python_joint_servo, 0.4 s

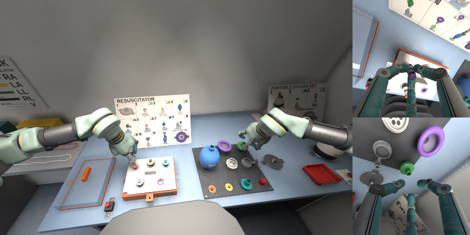R joints 77 75 -84 125 -155 95 -157, 475 -418 146, 46 -21 -87, 89 8 45, 31, tips 0 -24 147, 20 12 146, -20 12 147. L joints 80 42 -84 120 -137 101 9, 464 145 128, 18 -12 -98, 78 -58 22, 14, tips 0 14 146, 12 -7 146, -15 -8 146. Torso joints 377. Base. Camera 110 -12 616, 77 -10 -63, -12 -99 0
right.servo_j([1.350, 1.304, -1.466, 2.179, -2.701, 1.664, -2.732])
right.gripper.move(0.031)
right.move_thumb(0.000, -0.024, 0.147)
right.move_index(0.020, 0.012, 0.146)
right.move_middle(-0.020, 0.012, 0.147)
left.servo_j([1.394, 0.733, -1.458, 2.089, -2.384, 1.767, 0.160])
left.gripper.move(0.014)
left.move_thumb(0.000, 0.014, 0.146)
left.move_index(0.012, -0.007, 0.146)
left.move_middle(-0.015, -0.008, 0.146)
torso.move(0.377)
base.move(0.000, 0.000, 0.000)

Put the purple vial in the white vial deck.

right.move_index(0.021, 0.012, 0.146)
right.move_middle(-0.020, 0.011, 0.147)
left.servo_j([1.405, 0.544, -1.483, 2.269, -2.400, 1.792, 0.189])
left.gripper.move(0.000)
left.move_thumb(0.000, 0.010, 0.144)
left.move_index(0.007, -0.004, 0.144)
left.move_middle(-0.010, -0.005, 0.143)
